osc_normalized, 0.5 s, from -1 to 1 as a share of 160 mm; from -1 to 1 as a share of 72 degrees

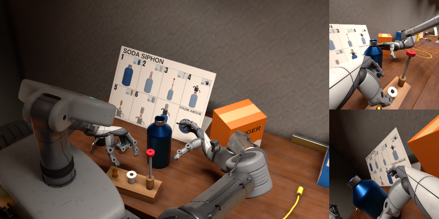R 622 202 125, -57 78 -26, 80 59 0, 104, tips 6 -35 118, 25 136 118, 7 136 119, -11 137 114. L 427 250 128, -3 -60 -80, -100 6 0, 38, tips 12 -13 134, 16 -89 136, 6 -47 80, -11 -44 72. Base. Camera -215 -567 1212, 54 54 -64, 72 -69 3

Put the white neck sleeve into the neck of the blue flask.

[-0.189, 0.256, -0.028, 0.006, 0.003, 0.007, -1.00, -0.001, 0.038, 0.037, 0.000, -0.045, 0.037, 0.000, -0.041, 0.039, 0.001, -0.044, 0.038, -0.006, -0.130, -0.229, 0.000, 0.000, 0.000, 0.38, 0.007, -0.022, 0.003, 0.003, 0.043, 0.000, 0.000, 0.000, 0.000, 0.000, 0.000, 0.000, 0.000, 0.000, 0.000]
